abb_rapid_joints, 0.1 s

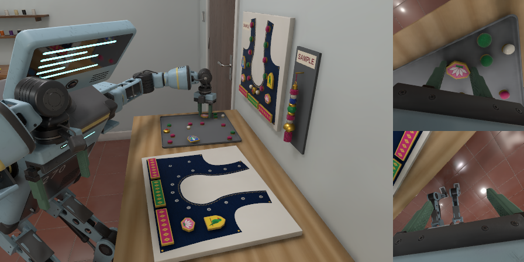R joints 151 51 -76 125 -55 107 -99, 358 -213 219, 0 0 -100, 0 -100 0, 110. L joints 119 96 -81 73 -90 93 -122, 349 735 24, 0 -1 -100, 99 -14 0, 48. Torso joints 275. Base. Camera 811 -576 590, -33 84 -43, 93 36 -1
T_ROB_R: MoveAbsJ [151.3,51.4,-75.5,125.0,-55.2,107.4,-98.8], vmax, fine, tool0;
T_ROB_R: g_MoveTo 110.0;
T_ROB_L: MoveAbsJ [118.9,96.3,-80.8,72.9,-89.9,93.0,-121.7], vmax, fine, tool0;
T_ROB_L: g_MoveTo 48.3;
Set_torso [275.0];
Set_base [0.0,0.0,0.0];

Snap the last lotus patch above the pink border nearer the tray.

T_ROB_L: MoveAbsJ [120.0,96.4,-77.2,74.1,-91.2,97.4,-116.5], vmax, fine, tool0;
T_ROB_L: g_MoveTo 38.5;
Set_base [-0.1,0.0,0.0];
